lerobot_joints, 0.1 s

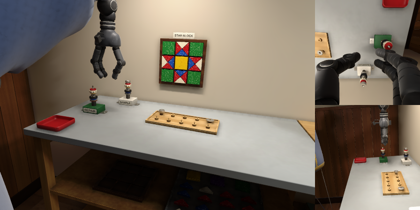R joints 124 -5 -105 89 -71 34 77, 661 269 176, -1 1 -100, -32 95 2, 35, tips 0 -29 177, 15 28 178, -15 28 178. Torso joints 465. Camera 105 -457 331, 74 60 -31, 64 -77 3
{"j1.pos": 123.7, "j2.pos": -4.8, "j3.pos": -105.4, "j4.pos": 89.5, "j5.pos": -70.8, "j6.pos": 34.2, "j7.pos": 76.9, "grip.pos": 23, "thumb_x.pos": 0.0, "thumb_y.pos": -29.1, "thumb_z.pos": 176.6, "index_x.pos": 15.2, "index_y.pos": 28.1, "index_z.pos": 177.8, "middle_x.pos": -15.2, "middle_y.pos": 28.2, "middle_z.pos": 177.7, "t1.pos": 464.6}

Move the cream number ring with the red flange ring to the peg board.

{"j1.pos": 123.3, "j2.pos": -7.9, "j3.pos": -103.8, "j4.pos": 88.4, "j5.pos": -70.4, "j6.pos": 33.9, "j7.pos": 79.8, "grip.pos": 23, "thumb_x.pos": 0.0, "thumb_y.pos": -29.2, "thumb_z.pos": 176.5, "index_x.pos": 15.2, "index_y.pos": 28.9, "index_z.pos": 177.7, "middle_x.pos": -15.2, "middle_y.pos": 28.3, "middle_z.pos": 177.7, "t1.pos": 463.8}
